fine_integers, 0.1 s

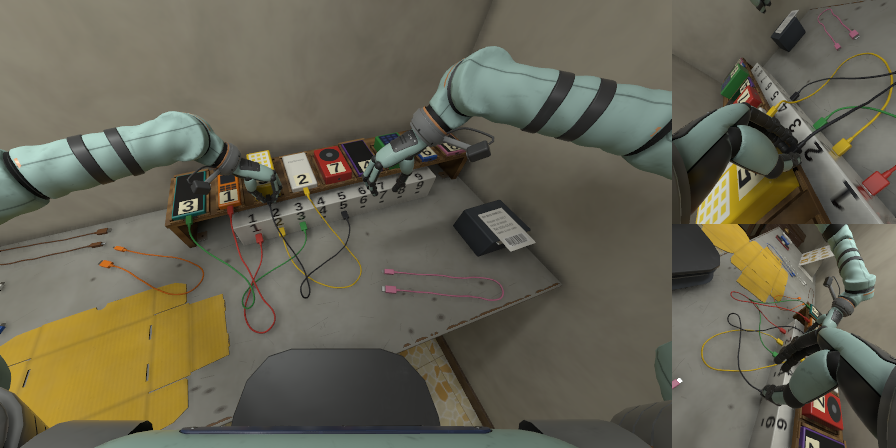R 442 -98 218, 0 0 -100, -9 100 0, 28, tips 13 19 104, 20 60 105, 6 60 106. L 494 163 133, 0 0 -100, -32 95 0, 8, tips 14 -29 104, 20 -49 106, 6 -49 106. Base. Head 0 48. Camera 124 -1 534, 59 0 -81, 0 -100 0
44155,-9845,21772,1354,-31383,59,2795,1297,1918,10425,2022,5992,10516,557,5954,10557,49353,16295,13253,5033,-31008,-23,786,1355,-2899,10370,2016,-4950,10625,567,-4941,10634,0,0,0,-12,8390

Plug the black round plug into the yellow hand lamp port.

44183,-9815,21761,1352,-31382,61,2843,1361,1906,10422,2018,5978,10514,478,5996,10561,49369,16340,13161,5034,-31002,-30,992,1355,-2799,10270,1916,-5150,10525,667,-5141,10534,-5,3,0,-11,8384
